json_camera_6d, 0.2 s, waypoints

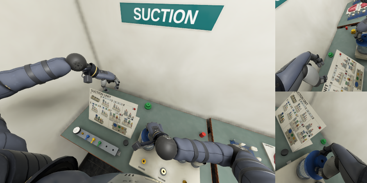R 71 250 529, -1 68 73, -9 -73 68, 34, tips 15 21 124, 24 70 125, 6 71 125, -10 43 56, -22 42 51. L -155 -15 550, 0 68 73, -88 35 -33, 34, tips 15 -22 125, 24 -71 125, 7 -71 126, -10 -41 65, -21 -39 60. Base. Camera 1542, 0 -69 -73
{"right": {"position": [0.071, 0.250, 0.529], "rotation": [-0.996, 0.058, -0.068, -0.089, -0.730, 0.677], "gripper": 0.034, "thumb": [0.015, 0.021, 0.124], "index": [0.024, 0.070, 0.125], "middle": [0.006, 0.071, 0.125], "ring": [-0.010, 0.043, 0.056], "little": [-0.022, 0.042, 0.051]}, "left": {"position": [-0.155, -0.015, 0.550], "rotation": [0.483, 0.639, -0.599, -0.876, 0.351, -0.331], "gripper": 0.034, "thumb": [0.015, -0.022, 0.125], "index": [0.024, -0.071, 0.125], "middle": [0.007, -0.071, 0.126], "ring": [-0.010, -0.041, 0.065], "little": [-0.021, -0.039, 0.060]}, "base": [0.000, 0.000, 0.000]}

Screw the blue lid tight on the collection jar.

{"right": {"position": [0.072, 0.249, 0.528], "rotation": [-0.996, 0.061, -0.061, -0.087, -0.726, 0.683], "gripper": 0.020, "thumb": [0.017, 0.034, 0.121], "index": [0.023, 0.062, 0.123], "middle": [0.006, 0.065, 0.123], "ring": [-0.010, 0.042, 0.056], "little": [-0.021, 0.042, 0.051]}, "left": {"position": [-0.155, -0.015, 0.550], "rotation": [0.483, 0.638, -0.599, -0.876, 0.351, -0.332], "gripper": 0.034, "thumb": [0.015, -0.022, 0.125], "index": [0.024, -0.071, 0.125], "middle": [0.007, -0.071, 0.126], "ring": [-0.010, -0.040, 0.064], "little": [-0.021, -0.039, 0.060]}, "base": [0.000, 0.000, -0.001]}
